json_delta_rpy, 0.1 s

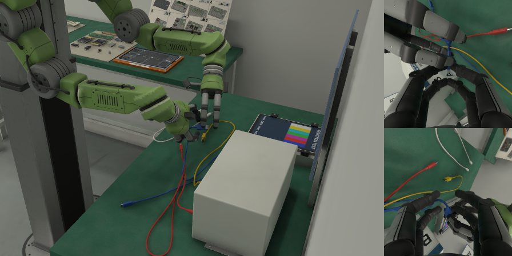R 462 -9 120, 10 74 -66, -25 66 70, 27, tips 18 -22 147, 18 21 147, -18 21 147, -18 -22 147. L 511 13 129, 24 -66 -71, -24 67 -71, 2, tips 18 10 146, 18 -8 145, -18 -5 145, -18 4 145. Base. Camera 859 -959 769, -32 78 -54, 91 40 3

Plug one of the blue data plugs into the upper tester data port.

{"right": {"grip": 0.19, "thumb": {"thumb_x": 0.0, "thumb_y": 3.0, "thumb_z": 0.0}, "index": {"index_x": 0.0, "index_y": -2.7, "index_z": 0.1}, "middle": {"middle_x": 0.0, "middle_y": -3.6, "middle_z": 0.1}, "ring": {"ring_x": 0.0, "ring_y": 4.1, "ring_z": 0.1}}, "left": {"grip": 0.00}}
